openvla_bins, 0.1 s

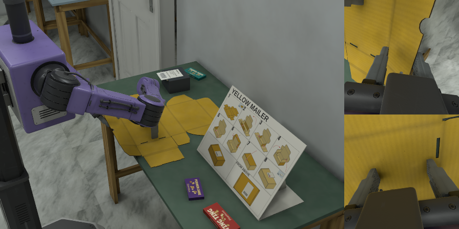R -93 65 1833, 2 83 56, 42 50 -76, 85. L -262 23 1862, 47 62 63, -79 62 -2, 46. Base. Camera 1091, -1 -83 -56

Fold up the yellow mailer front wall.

128 128 128 128 128 128 232 134 122 127 119 130 131 121 128 128 128
